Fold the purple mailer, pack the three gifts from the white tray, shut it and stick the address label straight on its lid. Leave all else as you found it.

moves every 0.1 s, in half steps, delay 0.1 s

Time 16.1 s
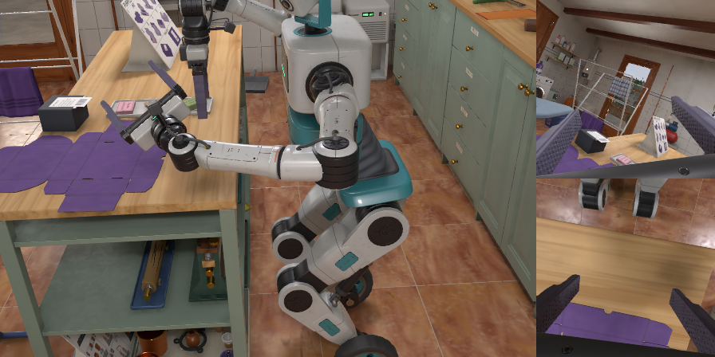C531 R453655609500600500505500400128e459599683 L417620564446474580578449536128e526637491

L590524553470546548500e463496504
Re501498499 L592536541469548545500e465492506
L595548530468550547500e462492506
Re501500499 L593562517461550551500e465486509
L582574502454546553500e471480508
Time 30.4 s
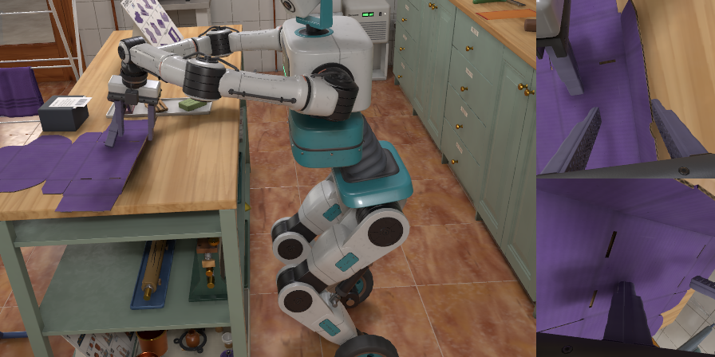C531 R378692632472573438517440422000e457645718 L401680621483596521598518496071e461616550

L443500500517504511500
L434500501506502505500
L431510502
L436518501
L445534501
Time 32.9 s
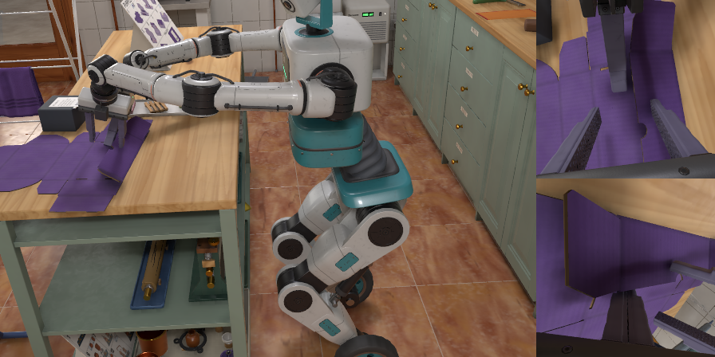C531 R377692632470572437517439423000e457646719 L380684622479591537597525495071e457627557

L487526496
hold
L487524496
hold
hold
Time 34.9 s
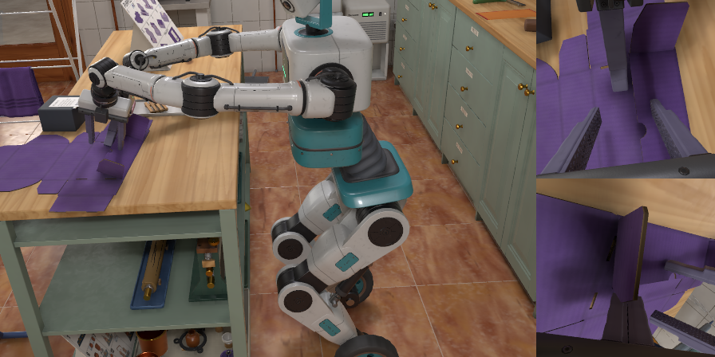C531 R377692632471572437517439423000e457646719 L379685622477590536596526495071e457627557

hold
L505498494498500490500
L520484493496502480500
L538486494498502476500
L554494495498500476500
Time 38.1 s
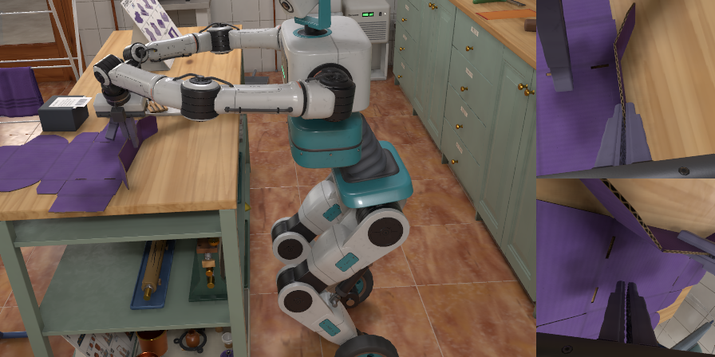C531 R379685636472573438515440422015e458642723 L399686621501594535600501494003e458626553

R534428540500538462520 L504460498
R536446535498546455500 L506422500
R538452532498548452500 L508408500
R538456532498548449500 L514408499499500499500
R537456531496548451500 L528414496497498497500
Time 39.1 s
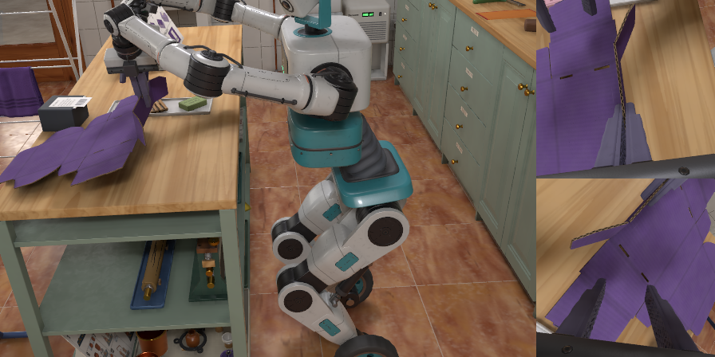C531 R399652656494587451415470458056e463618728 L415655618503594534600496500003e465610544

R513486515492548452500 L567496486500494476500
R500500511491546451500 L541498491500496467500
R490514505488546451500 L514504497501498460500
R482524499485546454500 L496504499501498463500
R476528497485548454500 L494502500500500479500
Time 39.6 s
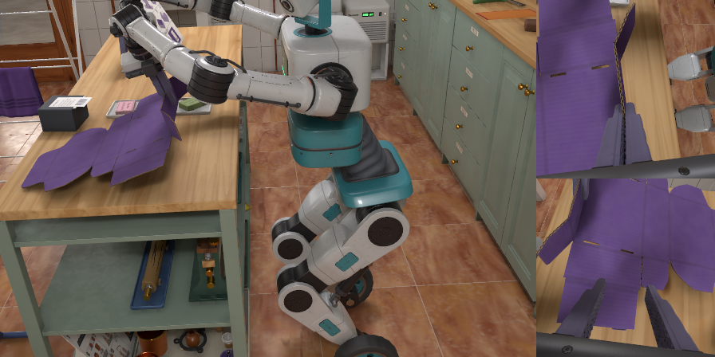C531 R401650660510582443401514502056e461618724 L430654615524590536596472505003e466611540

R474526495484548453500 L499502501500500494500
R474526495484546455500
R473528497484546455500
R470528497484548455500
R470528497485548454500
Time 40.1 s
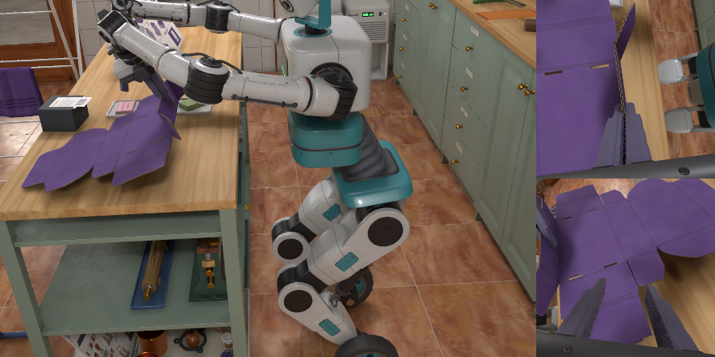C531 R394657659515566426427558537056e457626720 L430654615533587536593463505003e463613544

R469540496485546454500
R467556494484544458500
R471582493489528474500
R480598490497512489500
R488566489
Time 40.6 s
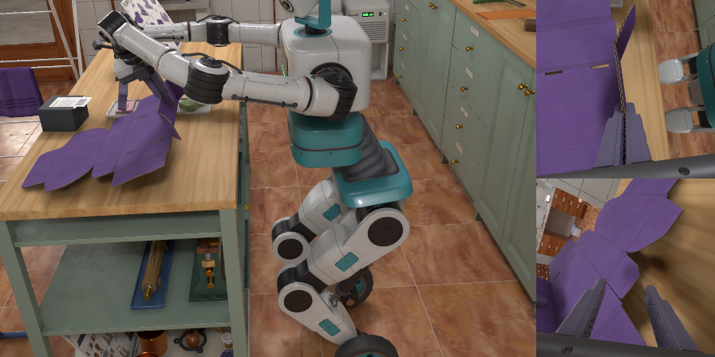C531 R386672657506551414473584548056e457638720 L430654615533587536593463505003e463613544

hold
R499500501
hold
hold
hold
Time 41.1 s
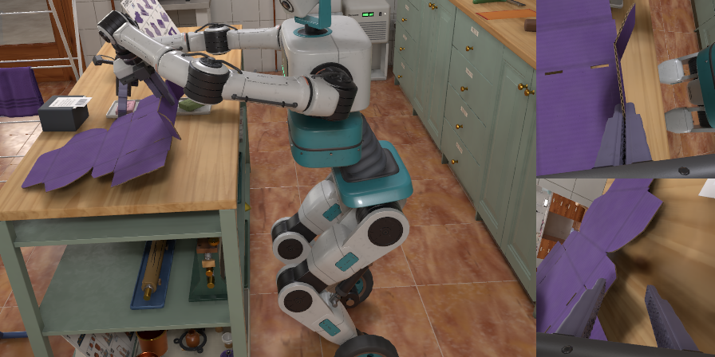C531 R384680656505551414475584548056e456642717 L430654615533587536593463505003e463613544

hold
L501498499
hold
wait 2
R502500472
R505500442
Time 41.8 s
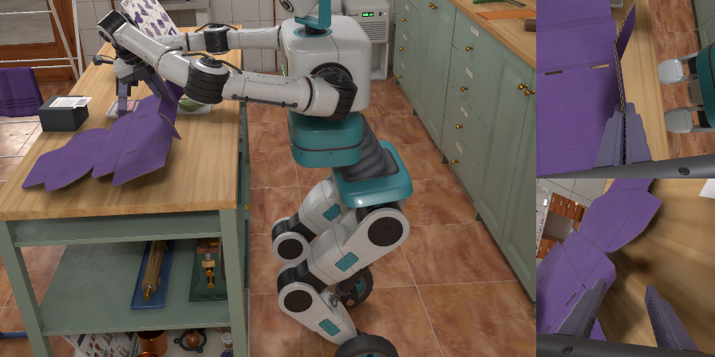C531 R384680655505551414475584548056e456642717 L430654615533587536593463505003e464613544

R506500432
R503500435
R503500435497500500500e495496485
R504500433
R503498435
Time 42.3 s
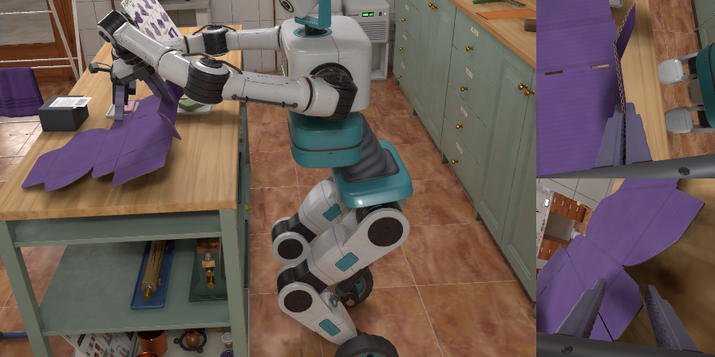C531 R386680637505550414475584548056e455642714 L430654615533587536593463505003e464613544

R504500439
R505498459
hold
hold
hold
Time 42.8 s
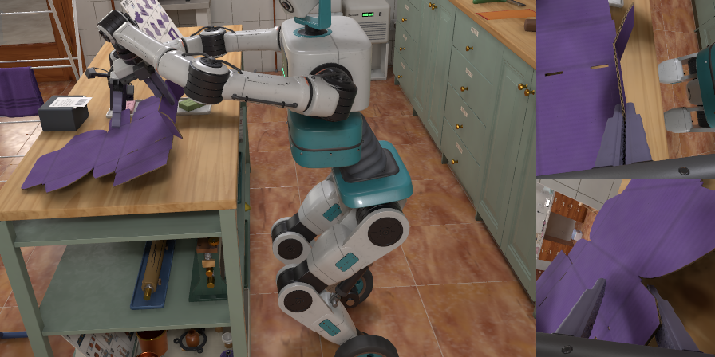C531 R386680626505550414475584547057e453642710 L430654615533587536593463506003e464613544

hold
R496502499501492514469 L500516500
R493504499501484528500 L500532500
R493506499500482533500 L500538500
R496504499501480534500 L500536500
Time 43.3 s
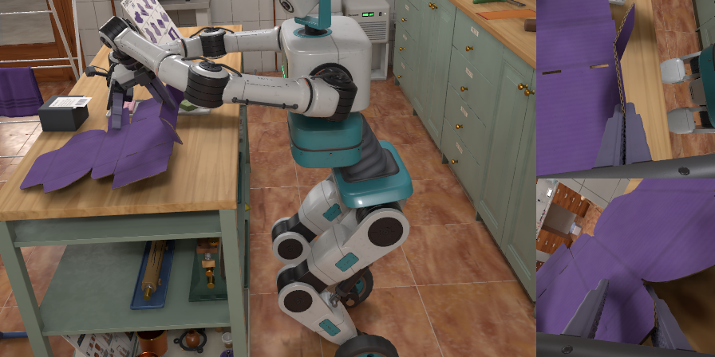C531 R385680626505551414460580545039e453642709 L430658615533587536593463506003e463615543

R497506500504480534500 L500534500
R499506499503480535500 L501534499
R501508499503478535500 L501534501e497510500
R506508500504476537500 L501536501e499506501
R507508498505476539500 L500536500e496514502
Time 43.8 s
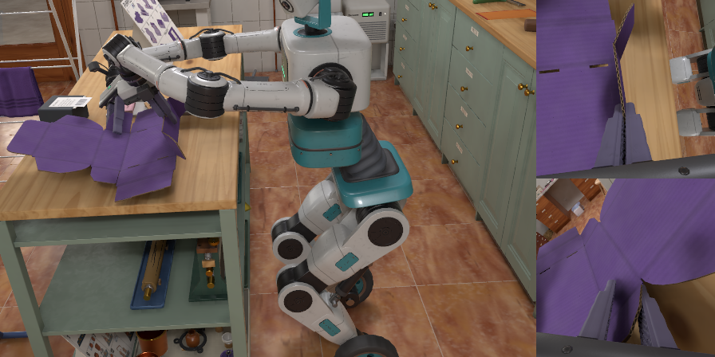C531 R385682627505552415430562535028e453643707 L430668615532587537593463507003e463619540

R510508498503474541500 L500534500e496516502
R513510498502474540500 L499534501
R515512498502472540500 L499534501
R518510495503470541500 L499534501
R520512493503470541500 L497534503
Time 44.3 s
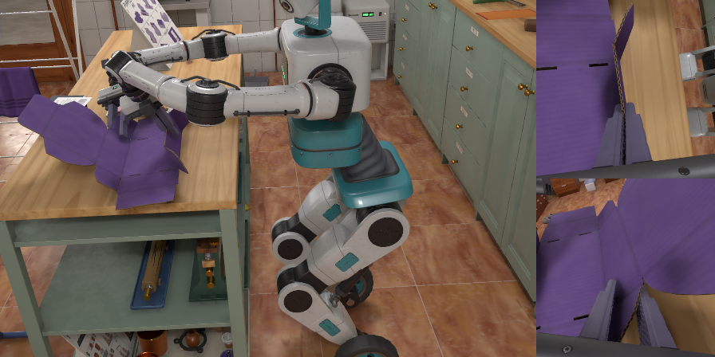C531 R387684627504555417406531515027e454645711 L430679615533587536592462507003e463624539

R522514493502470542500 L497534503
R524516495502472540500 L496532504
R517510494502480524500 L496518504
L496504504
hold
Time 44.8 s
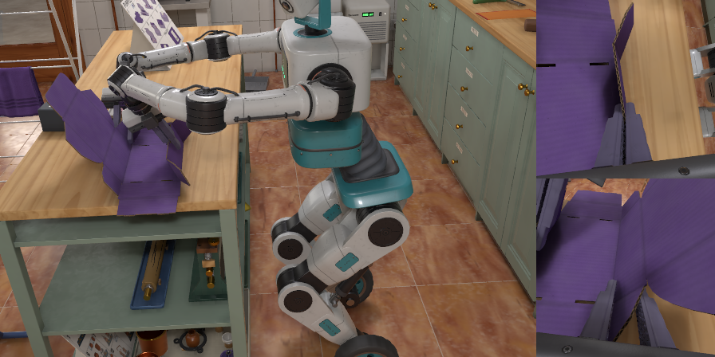C531 R390687628504557418400500495026e456647715 L430687614533587536592462507003e462628539

hold
R514498494500500497490
R524494495500502497490 L499496504500504503500
R525494496500502497474 L499496504499502516500
R524494498500500494500 L502494504499500531500
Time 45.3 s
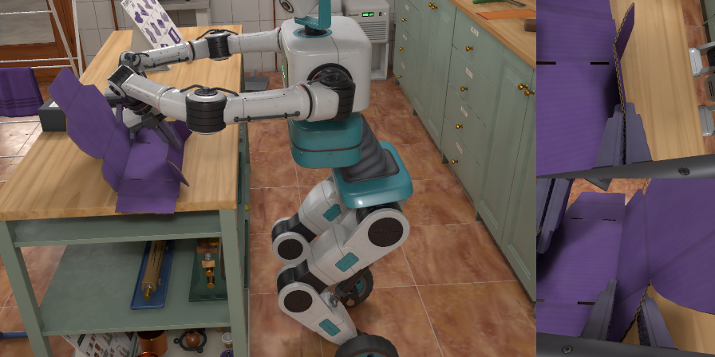C531 R393686627503557418400500496026e457647717 L431687615533588536593463506003e462628539

R517496496 L504494501499500534500
L510496501499502531500
L509496502500502533500
L507496501500502530500
L503496503501500517500
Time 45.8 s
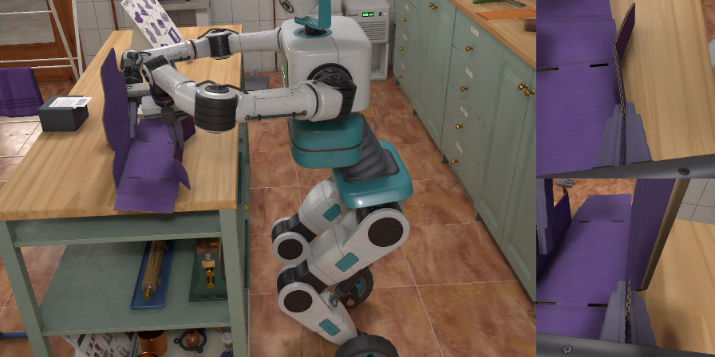C531 R396685628506557418400503495003e457647719 L433686615502594534600496506003e469622528

hold
hold
L499498501501502501540
L499498501501502501540
L499498501500500500540
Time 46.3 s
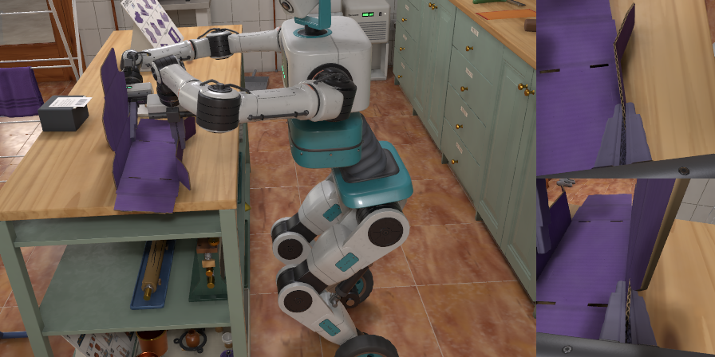C531 R396685627506558418400503495003e457647719 L433686615498594534600500506003e470621526

L497498503500500500540
L499498501500500500540
L500500500500500500528
hold
hold
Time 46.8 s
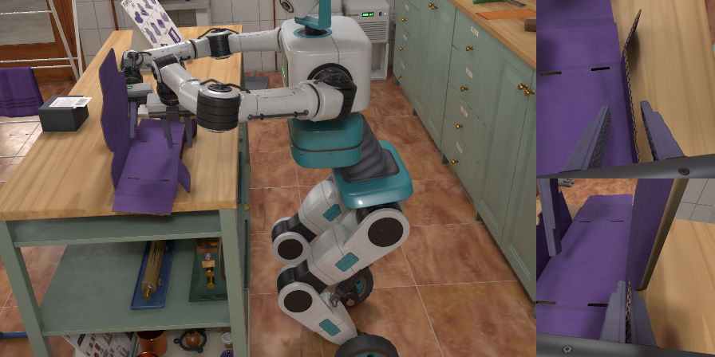C531 R396685627505558419400503496002e457647719 L433685615497594534600501506043e470621526

hold
hold
L500496497
L502472489
R499502499 L506446478e518472484
R500508500 L515440465497500500500
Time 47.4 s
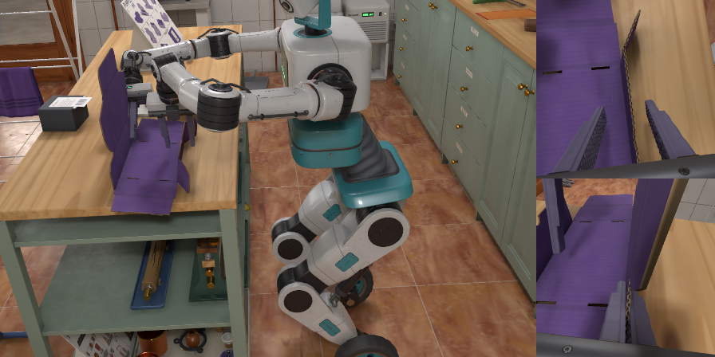C531 R395685627505558418400504496002e457647719 L433683614497594534600501506056e471620526

R500516500 L525448452493500499500
R500520500 L539472430486500498500
R500520500 L554494411477500498500
R501518499 L561502404474500498500
R501516499 L562502402473500497500e548488460
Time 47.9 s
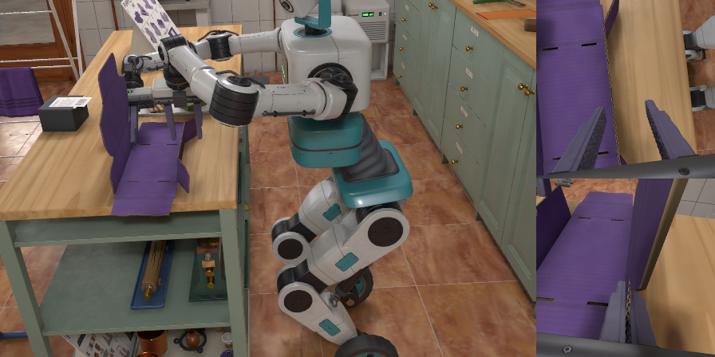C531 R395689627505557418400504496002e457648719 L442672598498597524600501506056e480614516

R499512499 L561502401473500497500e549488464
L558508404473500497500
L542536425481500497500
L518562451489500498500
L486558468
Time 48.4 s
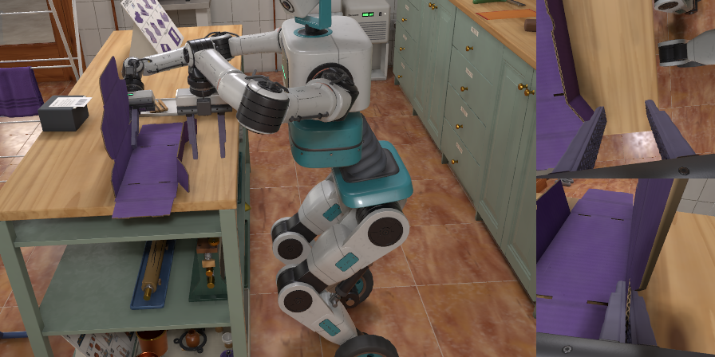C531 R395691627505557418400503496002e457649719 L458676573499600502600501506056e494615505

L458540481
L438520484
L429506489
L429500506e463492529
L433500526e455484540
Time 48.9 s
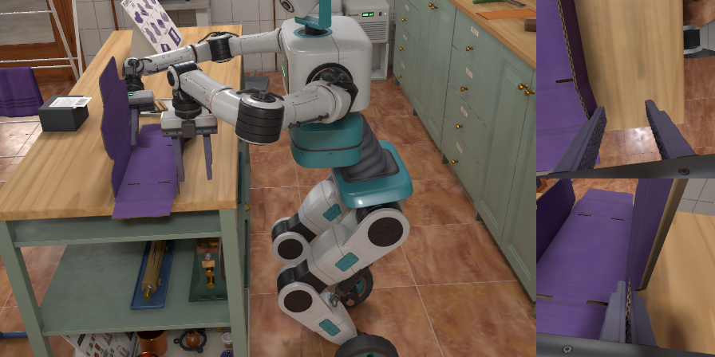C531 R395691627505558418400504496002e457649719 L446685567500600500600500506056e490619506

L444500546
L457500561
L482500567
L504498566
L509498543
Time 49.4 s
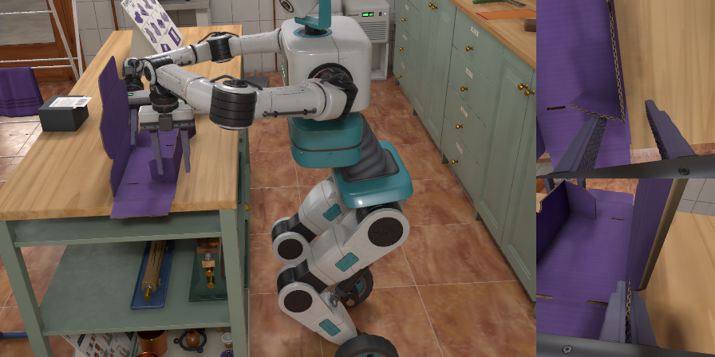C531 R395691627505557418400503496002e458650719 L434685579500600499600500506056e477616519

hold
hold
hold
hold
L500502500500500500460
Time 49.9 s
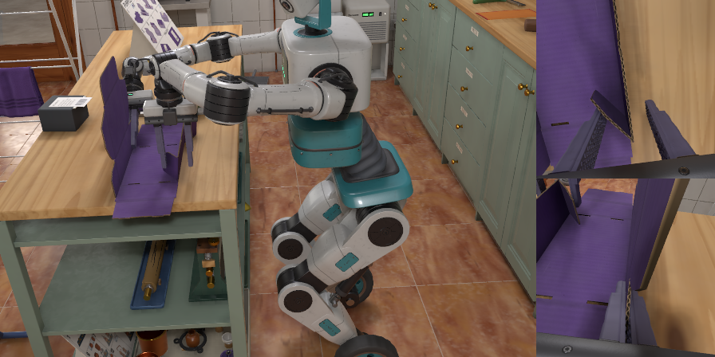C531 R395691627505558418400503496002e457649718 L435685585499600500600501506056e475615522

L500502500500500500460
L499500499501502499460
L499500499501502499460
L500500500500500500490
L500500500500498500492
L500500500500500500492
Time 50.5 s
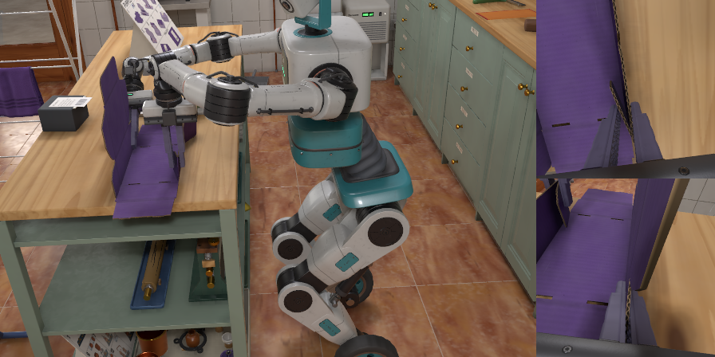C531 R395691627505558418400503496002e457649718 L435685585499600500600501505017e475616521

L500502500500500500493
L500502500500500500493
hold
hold
hold
hold
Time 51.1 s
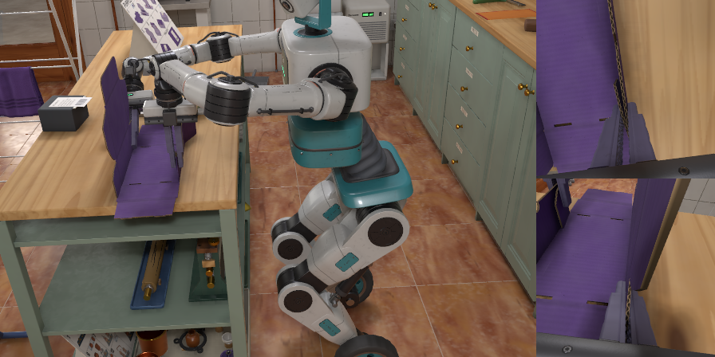C531 R396691627506558418400503495003e457649718 L435685585499600500600501506008e475616521

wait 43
L493484496499500499533
L487464493
L488438489501498499500
L492426482507492498500
L487444469518472495500
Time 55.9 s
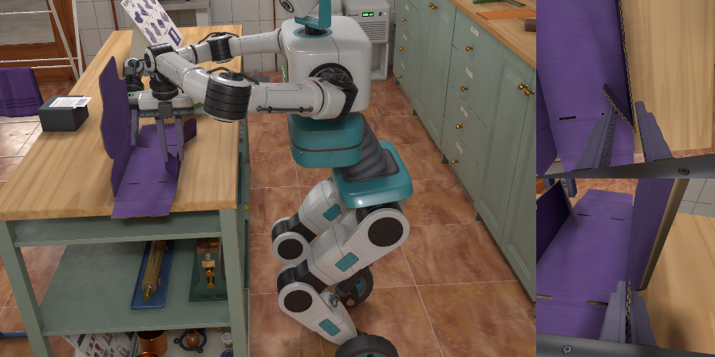C531 R395691627505557418400503496002e458650719 L433677583500600500600500507039e476613522

L477470457532452492500e540514450
L471484452538444491500e549520444
L471488452538442491500
L470490453536442490500
L468490452538442488500
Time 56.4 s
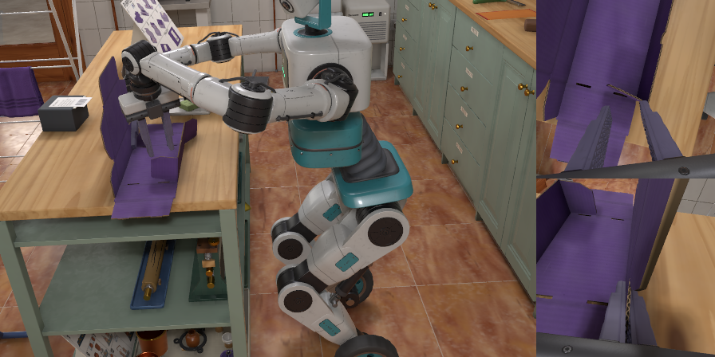C531 R395691627505557418400503496002e457649719 L427668572500596529588486546041e487616510

L467486453538442491500
L468488455535446491500
L480494471521466495500
L493498490
hold
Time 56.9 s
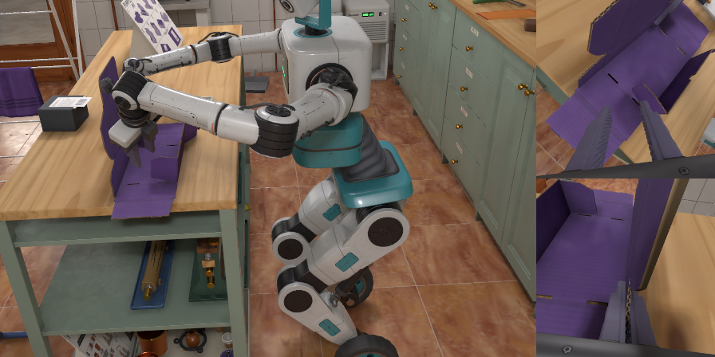C531 R395691627505557418400503496002e457649719 L419665560487583555556461573041e498624501

hold
L466510496510488498460
L430520490517474496500
L417524487520470493500
L417522489521472495500
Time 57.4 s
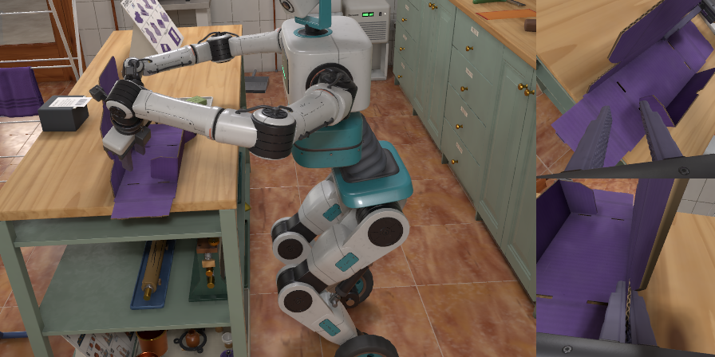C531 R395691627505557418400503496002e458649719 L412667559482579558547455576039e496625502

L416522488520470496500
L422526491518470495500e463512523
L444538508512478487500
L466552528506488478500
L483560542503494473500
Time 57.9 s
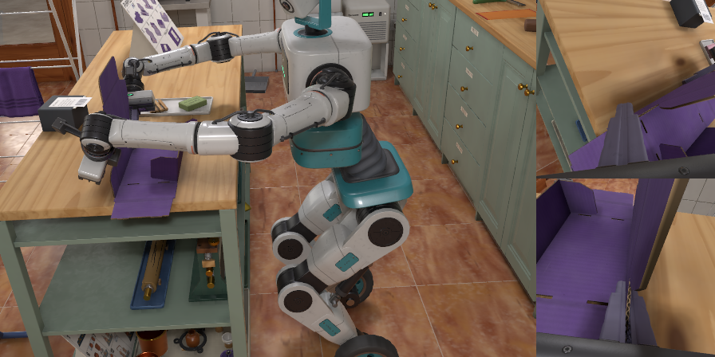C531 R395691627505557418400503496002e457650719 L392674557473570566524439575000e485630509

L500556544500496476500
L524538527495498493500
L547518508491498510500
L557504503485496522500
L554500512480494525500
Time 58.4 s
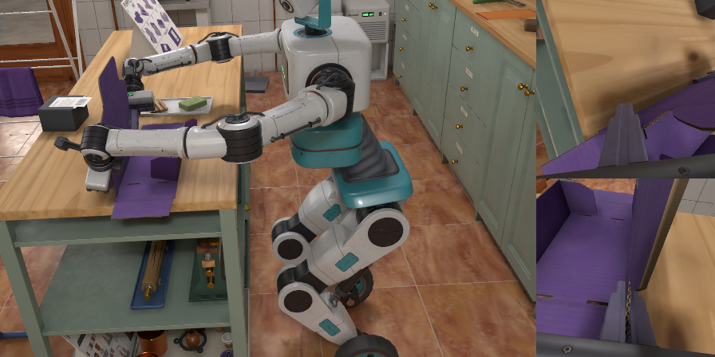C531 R395691627505557418400503496002e457650719 L395686565479574563513438577000e483632510

L546500526475492521500
L540502536472490515500
L529502548474488511500
L521502554473488508500
L503500559476490508500e455460537
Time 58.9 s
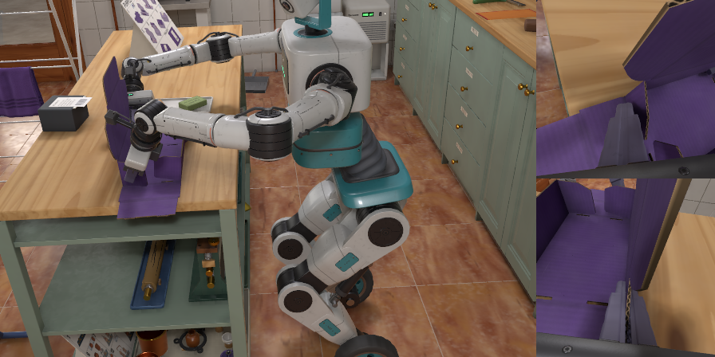C531 R396691627506558418400503494003e457649718 L406686573459581541515461591000e495625502

L486500560480490507500e443458551
L467500554482490505500
L455502540485492505500
L468500523492496503500
hold
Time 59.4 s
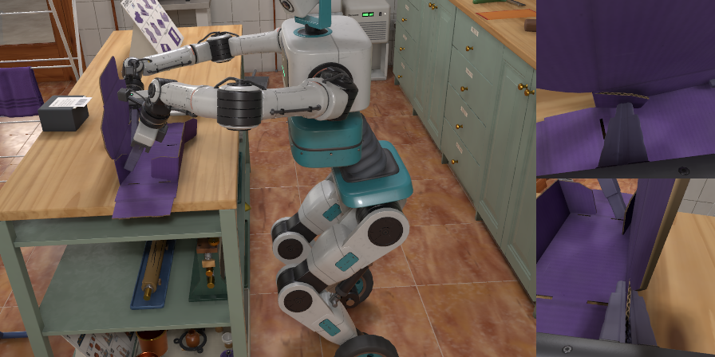C531 R395691627505557418400503496003e457649719 L401686587451585520508481598000e480615516

L497498500
hold
hold
hold
L507470487
L517440472
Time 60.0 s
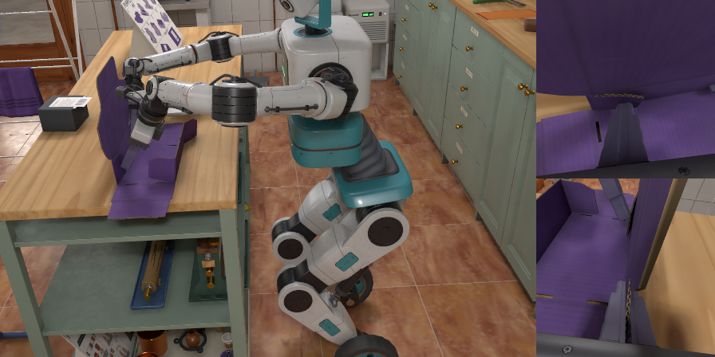C531 R395691627504557418400503497003e458649719 L400686588450585519507482598000e479615517

L521436457504500493500
L517448443509502484500
L512468422516504474500
L509484408521506465500
L510490403524506459500
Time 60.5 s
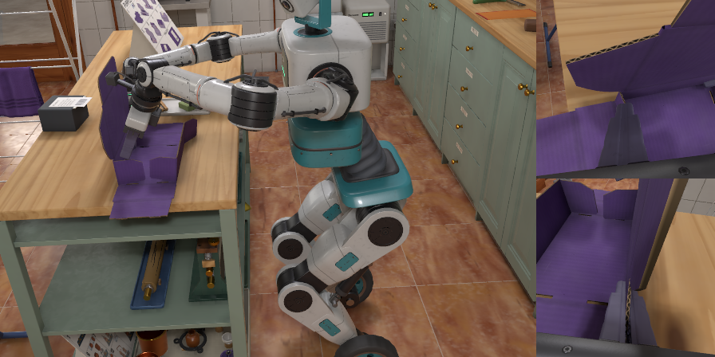C531 R395691627505557418400503496002e458649719 L404671574460588526506475597000e489614509

R503500500 L510490403524506459500
R503478500 L509492405524506465500
R500452500 L509498408523506469500
R499436499 L507512409523504481500
R500434500499500501500 L503532414522502491500
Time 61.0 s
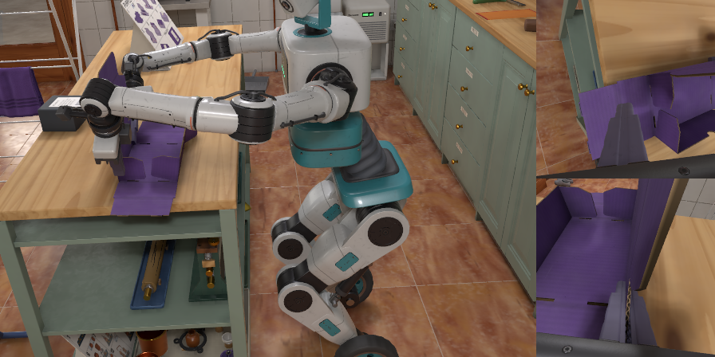C531 R395686627505558419400503496002e457647719 L407669547493587549499451587000e486621509

R500434500 L501552431517502496500
R500438500 L500568459511500500500
R500462500e499474501 L498568490
R499486499e500488500 L498558514500500500500e503516497
L499542531
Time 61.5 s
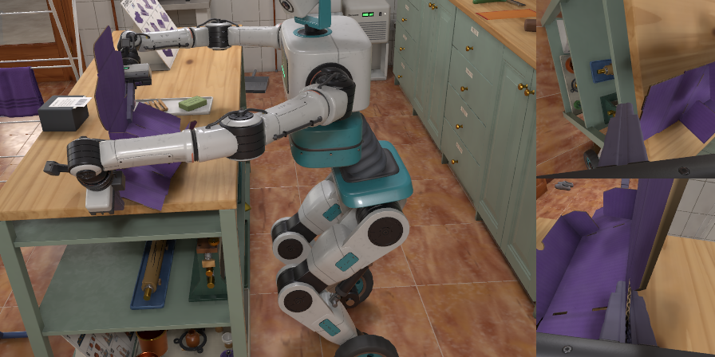C531 R396670627505558419400503496002e457639720 L408683533497579562497438578000e482631510

L497526538
L500512524
L500504508
hold
hold
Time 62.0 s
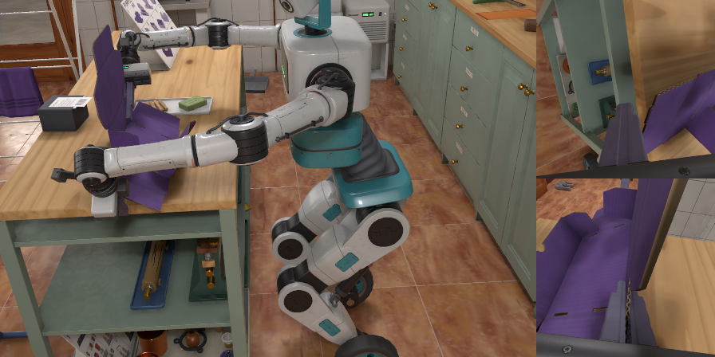C531 R395670627505558418400503496002e457639720 L408690539497579561498439579000e484632509

R500520500 L513482512506500500500
R500542500 L526466521508500500500
R500550500 L529462524510500501500
R503548497 L530464530511500500500
R501548496 L530464530511500500500
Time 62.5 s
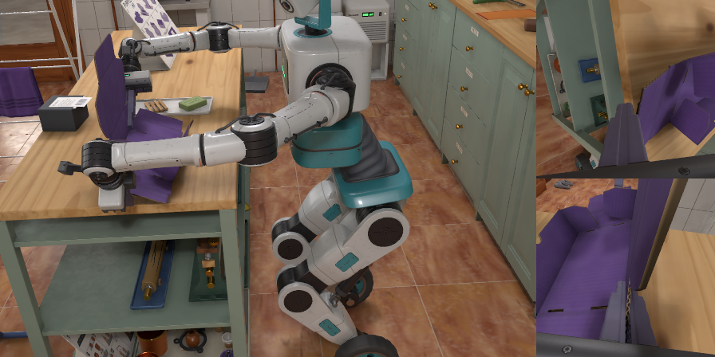C531 R395677628505558418400503496002e457642720 L412684543497576565498435576000e489631505

R500548497 L528464531513500501500
R499548499 L530464530514502499500
R497546500 L528466526511502500500
R497530500 L518480516506500500500
hold
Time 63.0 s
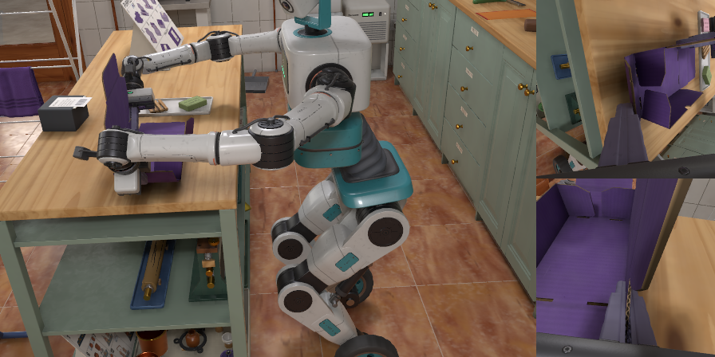C531 R396690627506556418400503495003e457649719 L420674551497568573498427568000e497630500

hold
hold
hold
L521498516507498501540
L540498534513496501540
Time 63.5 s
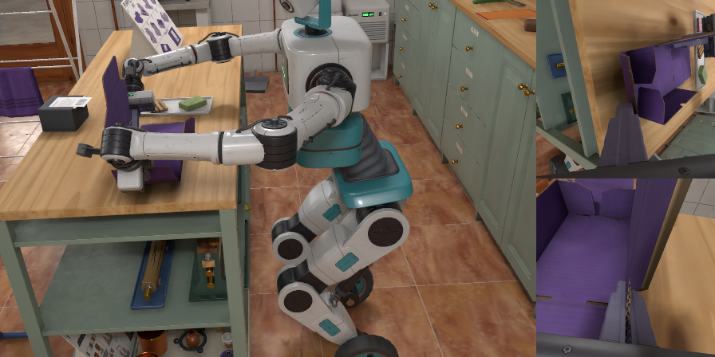C531 R396691627506557418400503495003e457650719 L421673552496567574498426567000e498630500

L539496544514496499540
L525492553516498501540
L511490559516500501524
L500490562514500499500
L497496562508500500500e486496506
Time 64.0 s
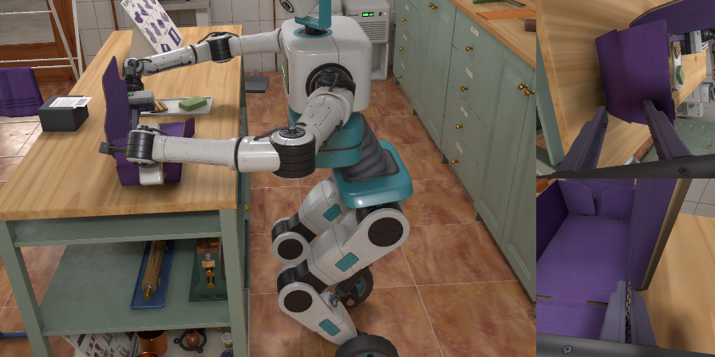C531 R396691627506557418400503495003e457649718 L428671566494556583497417556052e506633496

L495502558506500500500
L497508551
L498512541497500500500
L497512524484500499500
L498510514469500499500
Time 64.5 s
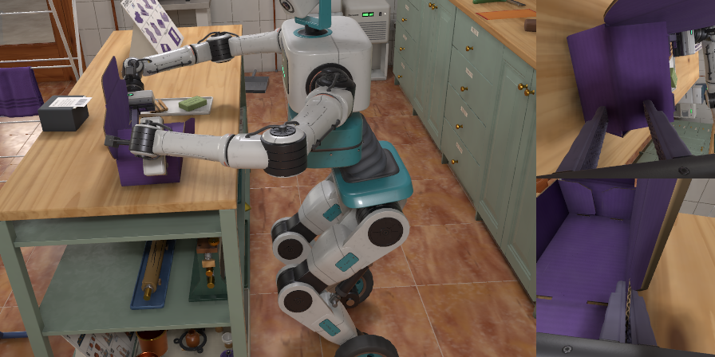C531 R396691627506557418400503495003e457649719 L427673580494555583496417555052e502633498

L498510509463500499500
L499508507462500497500
L499508504462500497500
L499510504462500497500
R497504500499502501500 L499510504462500497500
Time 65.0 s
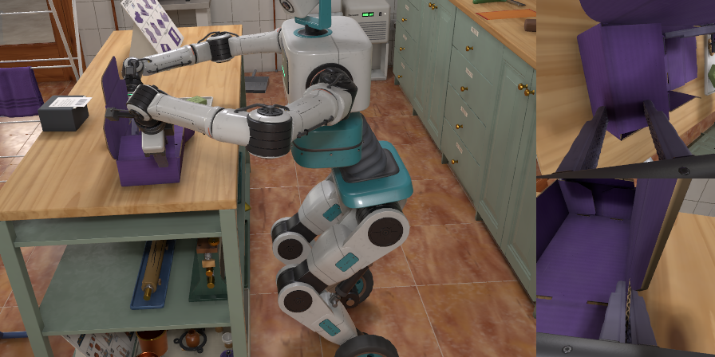C531 R396691627506557418400503495003e457649719 L427675582496580560495440580052e495625502

L499510504462500497500e463452537
L499510504462500497500
L497512503460500499500
L497512500460498499500
L499510501462498497500
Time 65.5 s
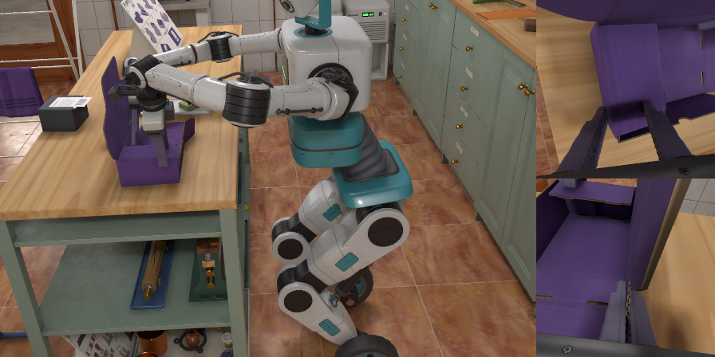C531 R395691627505558419400503495003e457649718 L427677583497596527494472596052e485613512

R499504499 L499512501462500497500
L499514501464500497500
L499512499477500498500
hold
hold
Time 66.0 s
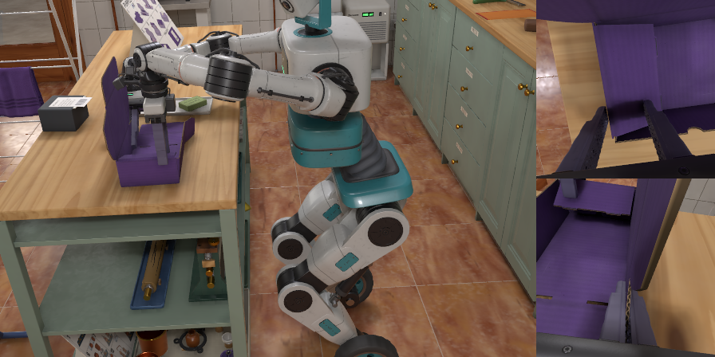C531 R395691627505558419400503495003e457649718 L427678583499600500494500600052e476605526

R500504500
hold
L499508499
L500524497
L500538497
